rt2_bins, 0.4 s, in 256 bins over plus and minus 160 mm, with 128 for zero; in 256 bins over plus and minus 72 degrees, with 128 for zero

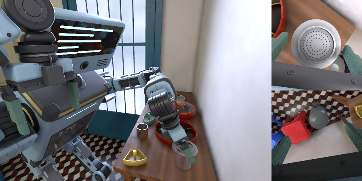R 369 -225 320, 0 0 -100, 0 100 0, 110. L 627 78 90, 40 25 -88, 55 -83 1, 110. Base. Camera 669 -381 472, -45 83 -33, 88 47 -2

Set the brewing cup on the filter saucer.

0 128 128 128 128 128 128 0 126 129 147 128 129 129 0 128 128 128
